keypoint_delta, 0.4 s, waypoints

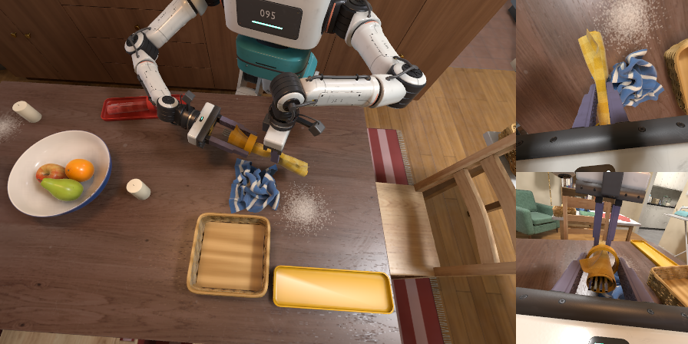R -18 613 382, 92 19 -34, -35 0 -94, 59. L 66 628 353, 0 100 0, -36 0 -93, 18. Base. Camera 754, 2 90 43, 100 -2 0

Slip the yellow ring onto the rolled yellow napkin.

R513502495498500494502500504 L500500500502500505498500495
